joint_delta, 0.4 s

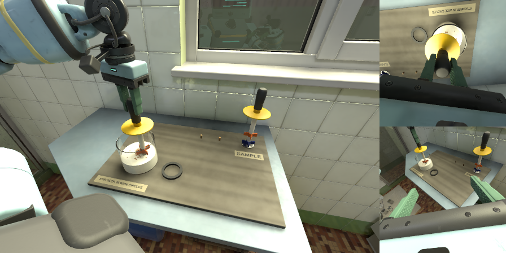R joints 90 25 -17 129 -93 85 2, 434 -57 288, 22 89 -39, 98 -21 5, 110. L joints 17 107 40 113 -66 103 -135, 399 420 227, 1 0 -100, -18 98 0, 28. Torso joints 294. Base. Camera 215 57 431, 62 54 -58, 66 -75 0

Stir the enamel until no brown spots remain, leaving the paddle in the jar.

L558423498529480577501490 B500500500
